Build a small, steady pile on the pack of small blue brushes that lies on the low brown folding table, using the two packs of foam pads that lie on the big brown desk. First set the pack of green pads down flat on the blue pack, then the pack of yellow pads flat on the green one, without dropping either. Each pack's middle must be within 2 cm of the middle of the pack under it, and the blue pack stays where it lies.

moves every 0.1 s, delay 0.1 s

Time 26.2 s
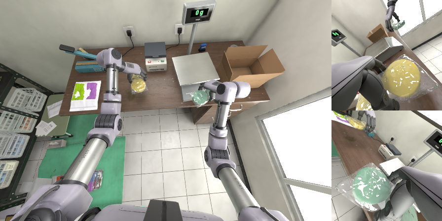C569 R561651338498600502448497585073t516500624i524587625m505588626r486584622l464583609e558638248 L454650363503600501404503472072t516500624i524413625m505413625r486416622l464417609e437616281

Lt499496501
hold
Li500502500
hold
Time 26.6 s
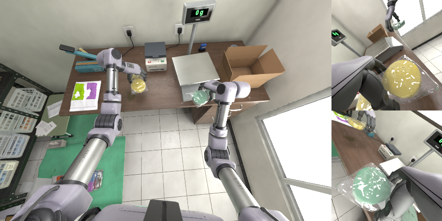C569 R561651338498600502448497585073t516500624i524587625m505588626r486584622l464583609e558638248 L454650363503600501404504472074t515502624i524413625m505413625r486417622l464417609e437616281

hold
hold
hold
hold
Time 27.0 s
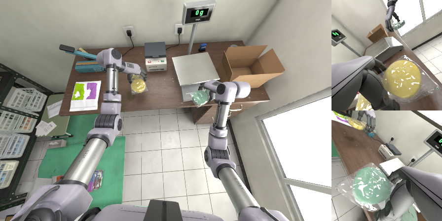C569 R561651338498600502448497585073t516500624i524587625m505588626r486584622l464583609e558638248 L454650363503600501404504472074t515502624i524413625m505413625r486417622l464417609e437616281

hold
hold
hold
hold
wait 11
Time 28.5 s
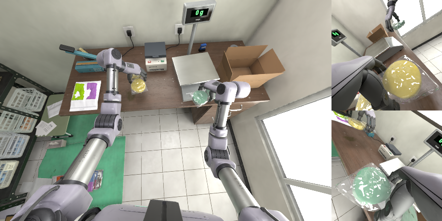C569 R561651338498600502448497585072t516500624i524587625m505588626r486584622l464583609e558638248 L454650363503600501404504472074t515502624i524413625m505413625r486417622l464417609e437616281

hold
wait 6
B500502502
B501505505
B501510509
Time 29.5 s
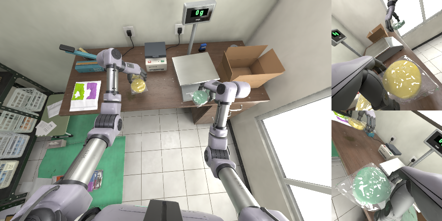C569 R561651338498600502448498585072t516500624i524587625m505588626r486584622l464583609e557638248 L454650363504600501404504472074t515502624i524413625m505413625r486417622l464417609e436616281

B501515514
B501520520
B501524524
B501529528
